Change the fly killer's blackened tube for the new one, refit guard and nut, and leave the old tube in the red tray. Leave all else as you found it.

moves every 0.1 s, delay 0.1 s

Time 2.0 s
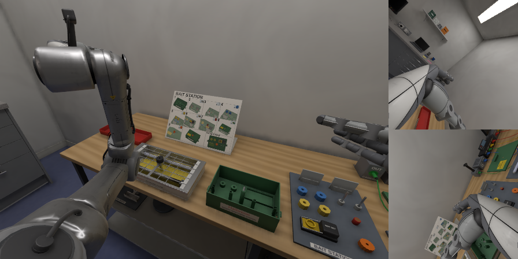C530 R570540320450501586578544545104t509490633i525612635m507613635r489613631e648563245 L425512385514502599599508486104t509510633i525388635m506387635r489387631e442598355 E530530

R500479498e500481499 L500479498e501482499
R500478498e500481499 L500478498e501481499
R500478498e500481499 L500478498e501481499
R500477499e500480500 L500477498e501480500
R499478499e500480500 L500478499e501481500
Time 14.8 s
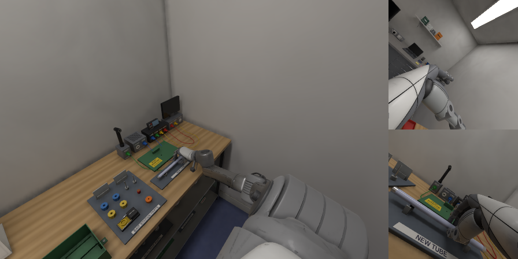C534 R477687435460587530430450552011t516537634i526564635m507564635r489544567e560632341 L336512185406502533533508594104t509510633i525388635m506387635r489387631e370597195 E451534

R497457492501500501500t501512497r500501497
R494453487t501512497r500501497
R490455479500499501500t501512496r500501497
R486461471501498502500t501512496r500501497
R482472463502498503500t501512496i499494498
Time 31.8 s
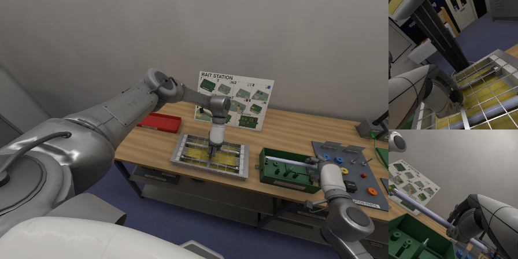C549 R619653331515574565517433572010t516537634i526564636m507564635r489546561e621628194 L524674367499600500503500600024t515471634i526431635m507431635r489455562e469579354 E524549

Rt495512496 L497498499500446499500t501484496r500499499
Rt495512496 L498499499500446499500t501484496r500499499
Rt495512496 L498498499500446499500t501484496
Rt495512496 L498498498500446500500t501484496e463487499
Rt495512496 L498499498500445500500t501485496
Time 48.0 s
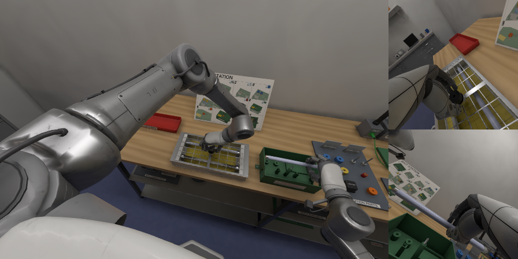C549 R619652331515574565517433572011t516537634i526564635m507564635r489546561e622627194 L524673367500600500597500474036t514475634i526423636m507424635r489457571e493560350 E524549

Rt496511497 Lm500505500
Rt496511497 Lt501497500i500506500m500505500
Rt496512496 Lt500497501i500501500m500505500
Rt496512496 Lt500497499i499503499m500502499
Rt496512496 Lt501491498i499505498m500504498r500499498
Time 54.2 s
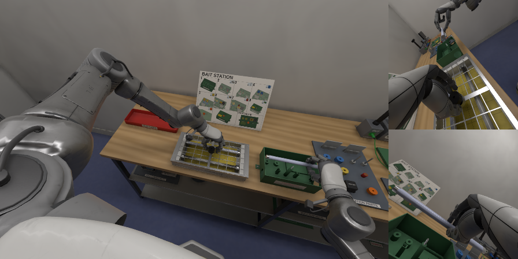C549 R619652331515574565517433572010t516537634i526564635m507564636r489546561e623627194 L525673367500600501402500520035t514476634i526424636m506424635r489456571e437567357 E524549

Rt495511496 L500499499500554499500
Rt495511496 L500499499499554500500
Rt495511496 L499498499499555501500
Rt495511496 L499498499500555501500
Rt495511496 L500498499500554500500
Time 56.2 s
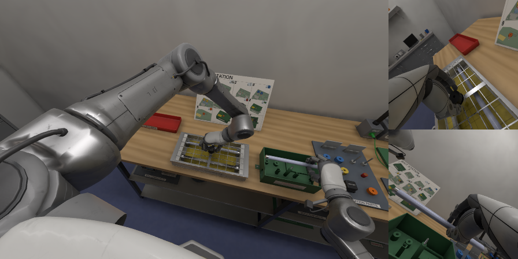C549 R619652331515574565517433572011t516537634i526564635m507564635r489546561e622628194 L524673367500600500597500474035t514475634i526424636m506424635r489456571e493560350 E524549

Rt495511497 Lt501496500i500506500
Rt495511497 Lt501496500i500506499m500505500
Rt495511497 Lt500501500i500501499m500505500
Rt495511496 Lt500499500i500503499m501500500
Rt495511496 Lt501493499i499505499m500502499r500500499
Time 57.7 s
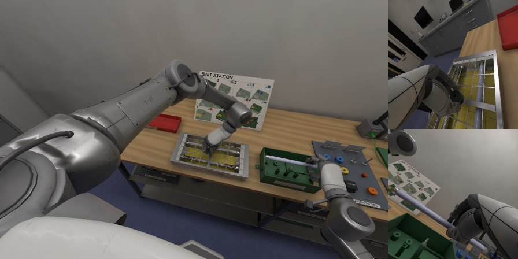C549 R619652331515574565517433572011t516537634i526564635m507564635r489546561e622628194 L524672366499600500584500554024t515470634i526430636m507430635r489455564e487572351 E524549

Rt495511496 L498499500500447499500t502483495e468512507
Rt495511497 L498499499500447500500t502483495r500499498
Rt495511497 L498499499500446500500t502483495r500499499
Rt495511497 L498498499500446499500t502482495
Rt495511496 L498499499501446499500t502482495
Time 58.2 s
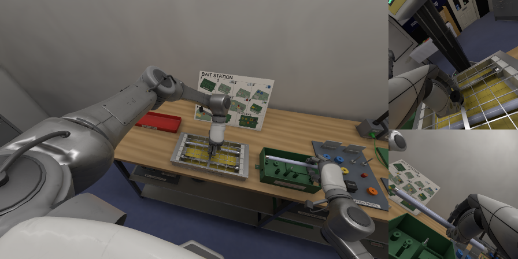C549 R619652331515574565517433572011t516537634i526564635m507564635r489546561e622628194 L524673367499600500500500600024t515471634i526431636m507431635r489454560e468577355 E524549

Rt495511496 L498499499501446499500t502482495
Rt495511496 L498498498500446499500
Rt495511496 L498498498500447499500
Rt495511497 L498499498501447499500
Rt495511497 L499499497501446499500
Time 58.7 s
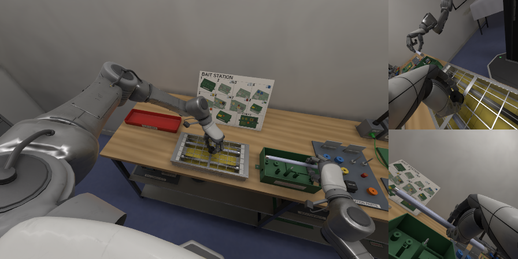C549 R619652331515574565517433572011t516537634i526564635m507564635r489546561e622628193 L525673367499600500416499554024t515471634i526431636m507431635r489454560e440574356 E524549

Rt495511497 L500499496501446499500
Rt495512496 L501499496500446499500e525459509
Rt495511496 L501498496500446500500e537463508
Rt495511496 L501498497501447500500e530486504
Rt495511496 L500499497502447501500t503481495i498508497m499505498e517511501
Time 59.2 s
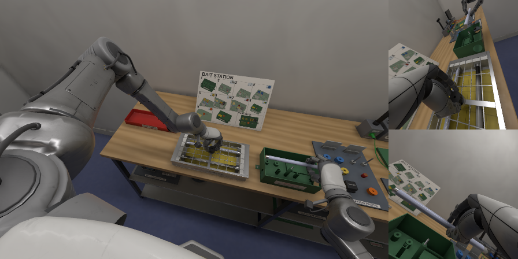C549 R619652331515574565517433572010t516537634i526564635m507564635r489546561e622628194 L525672367501600498410500456024t515472634i526432636m507432634r489454560e443558358 E524549

Rt495511496 L499500497501447502500e516524499
Rt495511497 L499499497500447502500
Rt495511497 L500499497501447502500t503480495e534519498
Rt495511497 L501500497501447502500
Rt495511496 L501495497501459502500e529513497
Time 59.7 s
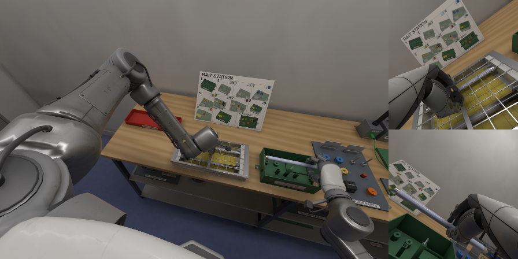C549 R619652331515574565517433572011t516537634i526564635m507564635r489546561e622628194 L524673367502600499488499401024t515471634i525431636m506432634r489454560e453567358 E524549

Rt495511496 L501490497501480502500t503482495i499510497
Rt495511496 L501486498
Rt495511496 L500484498501500501500
Rt495511497 L499487498t502485496i498510497m501505498
Rt495511497 Lt502488497i498509498m501504499
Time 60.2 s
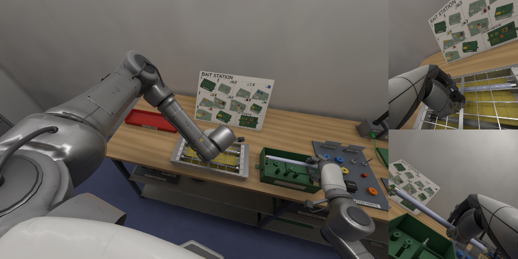C549 R619652331515574565517433572011t516537634i526564635m507564635r489546561e622628194 L524668367500600500526500404024t515470634i526430636m506431635r489454560e459568358 E524549

Rt495511497
Rt495512496m499495498 Lt502487497
Rt495512496 Lt502487497
Rt495511496 L497499507500502500500
Rt495511496 L493500519500505500500
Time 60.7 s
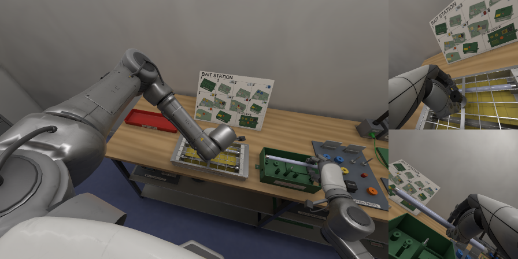C549 R619652331515574565517433572010t516537634i526564635m506564635r489546561e622628194 L524666367500600500526500403024t515471634i526430636m507430635r489454560e459567358 E524549

Rt495511496 L489501533500509500500e484490502
Rt495511497 L486501543500511499500e481489502
Rt495511497 L484501549500512499500t502484496i499510497m499506498e479491501
Rt495511497 L483501550501513499500t502483496i499511497e479494500
Rt495512496 L483501551501513499500t502482495m499507498e481496499
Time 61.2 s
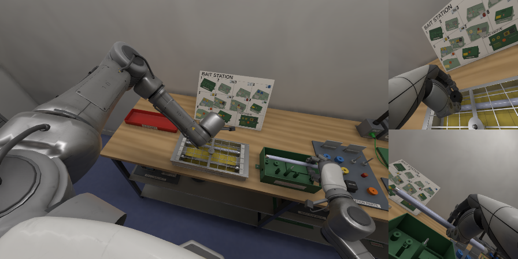C549 R619652331515574565517433572011t516537634i526564635m506564635r489546561e622627194 L519667385500600499510500401024t515471634i526430636m507431635r489454560e451562359 E524549

Rt495512496 L483501550500513499500t502482495e487499500
Rt495512496 L485505546501512499500t502482495
Rt495511496 L488514537501510499500
Rt495511496 L491524526501507500500
Rt495511496 L495536513
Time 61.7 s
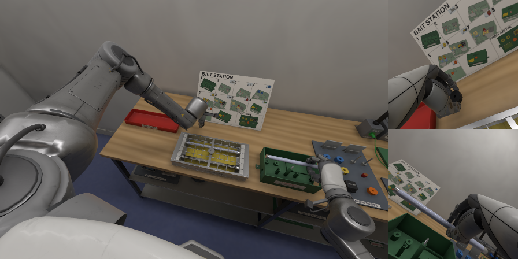C549 R619652331515574565517433572010t516537634i526564635m506564635r489546561e622627194 L512671410500600500488500401023t515470634i527430636m506431635r489454560e445563358 E524549

Rt495511497 L498538503e511535494
Rt495511497 L499531499e510528494
Rt495511497 L500521498e507521495
Rt495512496 L500514498t502485496i498510497m501505498e505515496
Rt495512496 L499507499t502488497i498509497m501504498
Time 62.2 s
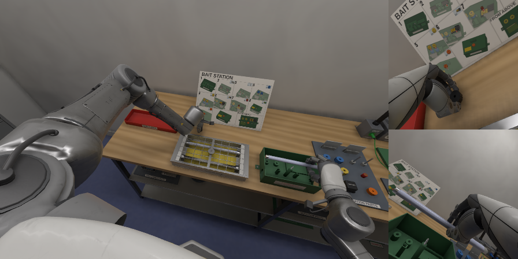C549 R619652331515574565517433572011t516537634i526564635m506564635r489546561e622628194 L510688413499600500485500401023t515470634i527430636m506431635r489454560e448578356 E524549

Rt495512496 Lt502488497
Rt495511496 Lt502486497
Rt495511496m500495499 Lt502484496
Rt495511496 Lt502482495i498510497m500506498
Rt495511496 Lt501491498i499505499m500503499
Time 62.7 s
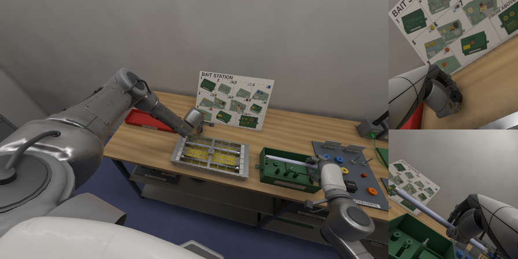C549 R619652331515574565517433572010t516537634i526564635m506564635r489546561e622628194 L510690414500600500486500401024t515471634i526431636m507431635r489454560e449579356 E524549

Rt495511496m500495498 Lt500501500i500500501m500500501
Rt495511497 Li500499500m500499500
Rt495511497 Lt500501500
Rt495511497 Li500499499m500499499
Rt495512496 Lt500501500i500499500m500498500
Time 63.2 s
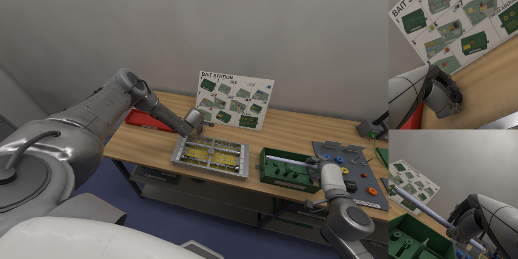C549 R619652331515574565517433572011t516537634i526564635m507564636r489546561e622628194 L510690414500600500486500401027t515473634i527429636m507430635r489454560e449580356 E524549

Rt495512496 Lt499505500i500494500m500494500r500500501
Rt495512496 Lt499508500i499491500m500491501r500502505
Rt495511496 L500499499t498510500i499489500m500489501r500503507
Rt495511496 Lt499506500i499492500m500492500r500503507
Rt495511496 Lm500495500r500501506
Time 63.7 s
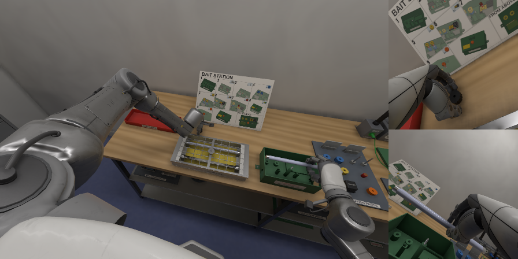C549 R619652331515574565517433572010t516537634i526564635m507564636r489546561e622628194 L510690413500600500486500401043t514480634i526420636m507421636r489456564e449580356 E524549

Rt495511496 Lr500500504
Rt495511496 Lr500500503
Rt495511497
Rt495511497 L499491499r500500501
Rt495511497 L499477499
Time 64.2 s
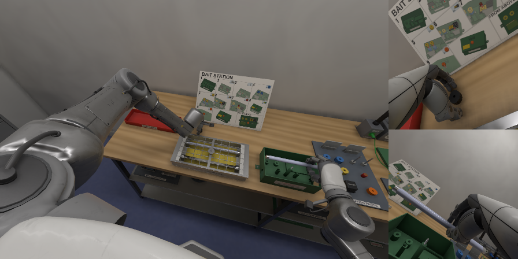C549 R619652331515574565517433572010t516537634i526564635m507564636r489546561e622628194 L510690413500600500486500401051t513483634i526416636m507416636r489457571e449580356 E524549

Rt495511496i500496499 L499462500e493468506
Rt495511496m500495497 L499451499e492459507
Rt495511496 L500450495500503500500e489459505
Rt495511497 L502455490500506500500e490463503
Rt495511497 L504467483500511500500
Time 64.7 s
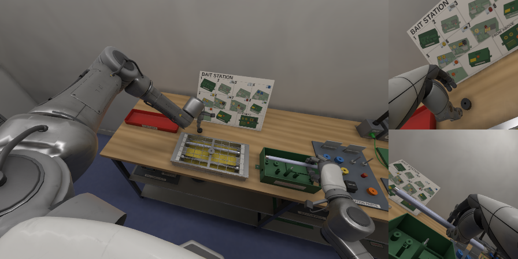C549 R619652331515574565517433572010t516537634i526564635m507564635r489546561e622628194 L511670413500600501484501401051t513483634i526416636m507416636r489457571e443563358 E524549

Rt495511497 L506481476500515500500
Rt495511496 L507493472500518500500
Rt495511496 L508498471500519499500
Rt495511496 L508500470500519499500
Rt495511497 L508500469500519499500
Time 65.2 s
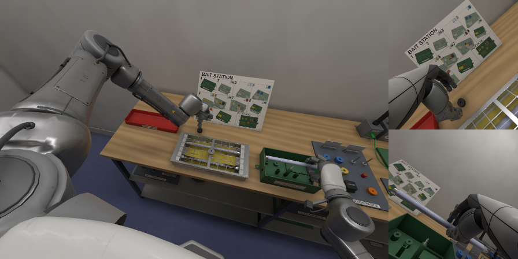C549 R619652331515574565517433572010t516537634i526564635m507564635r489546561e622628194 L514661401501600502458502409051t513483634i526416636m507416636r489457571e436556358 E524549

Rt495511497 L508500469500519499500e495500499
Rt495511497 L508500470500519499500e495502499
Rt495511496 L508500470500519499500e496502499
Rt495511496 L508500471500518499500e496505499
Rt495511496 L508499471500519499500e497503499
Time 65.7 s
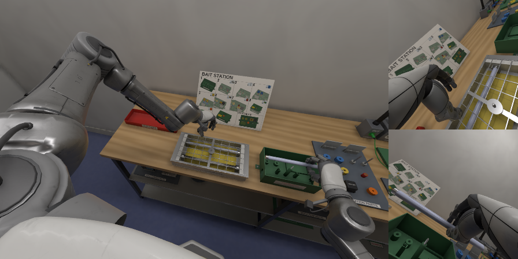C549 R619652331515574565517433572011t516537634i526564635m507564635r489546561e622628194 L519661385502600503429503430051t513483634i526416636m507416636r489457571e432556357 E524549

Rt495511497 L507500470500519499500
Rt495511497 L507501471500518499500
Rt495511497 L507502474500516499500
Rt495511496 L505506481500512499500
Rt495511496 L503515488500507499500
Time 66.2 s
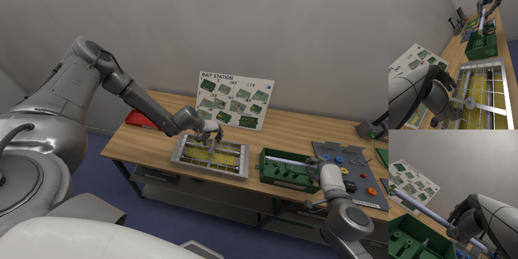C549 R619653331515574565517433572011t516537634i526564635m507564635r489546561e622628194 L524663370504600503410505457051t513483634i526416636m507416636r489457571e430559357 E524549

Rt495511496 L501515494500504499500
Rt495511496 L500508497
Rt495511496
Rt495511496
Rt495511497i499495499
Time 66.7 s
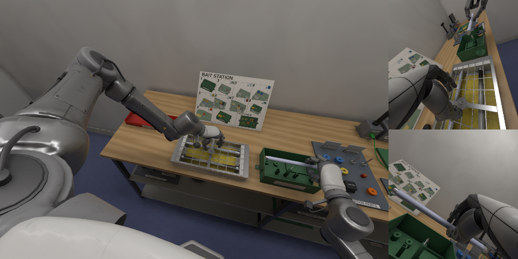C549 R619653331515574565517433572010t516537634i526564635m507564635r489546561e622628194 L525668367505600502407506464051t513483634i526416636m507416636r489457571e430565356 E524549

Rt495511497 L499503500t501496500i500504500m500504500
Rt495511496 L499511500t501494500i500506500m500505500
Rt495511496 L499516500499499500500m500505500
Rt495511496 L499517501t501495500i500506500m500505500
Rt495511496 L499516500t501496500i500506500m500505500
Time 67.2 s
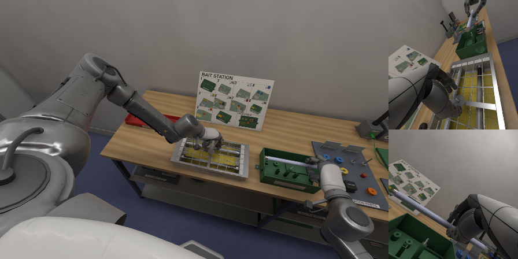C549 R619653331515574565517433572010t516537634i526564636m507564635r489546561e622628194 L525673367505600501407505463040t514478634i525422636m507421636r489457571e430569355 E524549

Rt495511496 L499513499t501496500i500506500m500505500
Rt495511496 L499508499t500499500i500506500m500506500
Rt495511497 L500503499501500500500t500501500i500506500m500506500
Rt495511497 L500500499i500506500m500506500
Rt495511497 Li500501500m500506500
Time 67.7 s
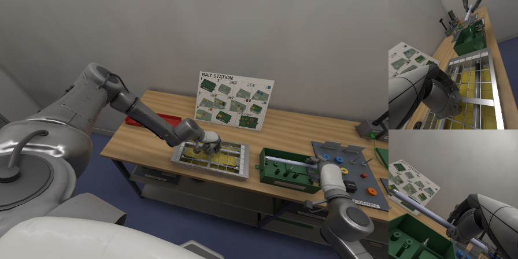C549 R619653331515574565517433572011t516537634i526564636m507564635r489546561e622628194 L525678367505600502407505463030t514476634i526430636m507429636r489457571e431575354 E524549

Rt495511496 Lt501492499i500503499m500502499
Rt495511496 Lt502481496i499507497m500505497r500499497
Rt495511496m499495498 Lt503474493i498511496m499508495r500500497
Rt495511496i499495498 Lt502480495i498509497m499507497r500500497
Rt495511496 Lt502481495i498511497m499508497r500500497
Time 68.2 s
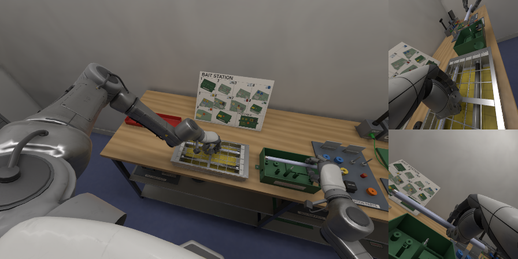C549 R619653331515574565517433572010t516537634i526564636m507564635r489546561e622628194 L525678367505600502407505463026t515474634i526431635m507431635r489456569e430575354 E524549

Rt495511497 Lt502480495i499512497m500509497r500500497
Rt495511497 L500496500t502477494i499513496m500510496r500500497
Rt495511497 L499492500t502475493i498514496m500511496r500499497
Rt495511496 L499486499t502474492m499511495r500499497e503485504
Rt495511496 L499480499t502473492i497515495m499512495r500499497
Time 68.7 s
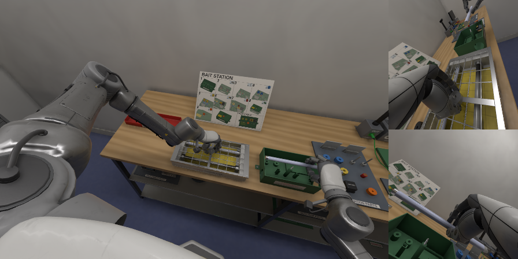C549 R619653331515574565517433572011t516537634i526564635m506564635r489546561e621628194 L525677367505600502407505463026t515474634i526431636m507431635r489456564e430574354 E524549

Rt495511496 L499473499t502474492i498515495r500499497
Rt495511496 L498466500t502474492
Rt495511497 L489467502t502474492r500499498
Rt495511497 L477474504t502474492r500499499
Rt495511497 L463484507t502474492
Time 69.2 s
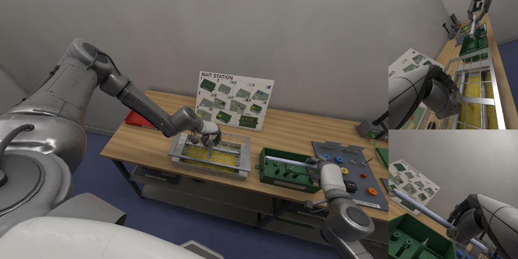C549 R619652331515574565517433572011t516537634i526564635m506564635r489546561e621628194 L521662368505600502407505463026t515473634i526431636m507432635r489454560e428560356 E524549

Rt495511496 L452493510t502474492
Rt495511496 L446499512t502474492
Rt495511496 L445501512t502474492
Rt495511496 L445500512t502474492
Rt495511497 L446500511t502474492
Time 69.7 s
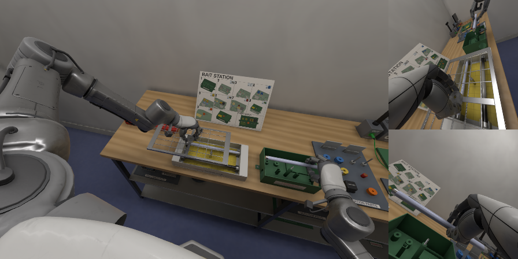C549 R619652331515574565517433572010t516537634i526564635m506564635r489546561e622628194 L496660374505600502407505463026t515473634i526431636m507432635r489454560e407556347 E524549

Rt495511497 L446500511t502474492
Rt495511497 L446501511t502474492
Rt495511496 L446501512t502474492
Rt495511496 L446500512t502474492
Rt495511496 L446500511t502474492e477505477
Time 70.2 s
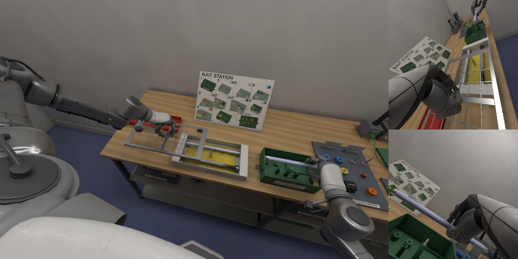C549 R619652331515574565517433572010t516537634i526564635m506564635r489546561e622628194 L467660380505600502407505463026t515473634i526431636m507432635r489454560e388557334 E524549

Rt495511496 L447500511t502474492e481505480
Rt495511497 L447500511t502474492
Rt495511497m500496499 L447499512t502474492
Rt495511497 L450506510t502474492
Rt495511496 L459514508t502474492
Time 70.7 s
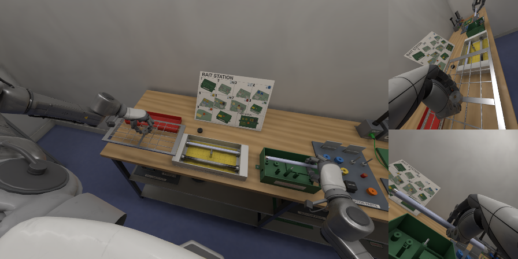C549 R620652331515574565517433572011t516537634i526564635m506564635r489546561e622628194 L437661387505600502407505463026t515473634i526431636m507432635r489454560e377558323 E524549

Rt495511496i499494498m500495498 L472527505t501474492m499511495
Rt495511496 L486539502t501474492
Rt495511497 L495543500t501474492
Rt495511497 L500536499t501474492
Rt495511497 L501523498t501474492
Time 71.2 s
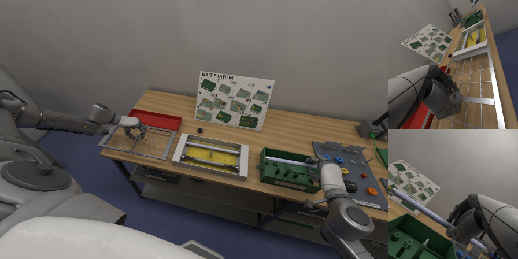C549 R620652331515574565517433572011t516537634i526563635m507564635r489546561e623628194 L427679389505600501407505463026t515473634i526431636m507432635r489454560e378571322 E524549

Rt495512496 Lt501474492
Rt495512496 Lt501474492
Rt495512496 L501497498t501474492
Rt495511496 Lt501474492
Rt495511496 Lt501474492
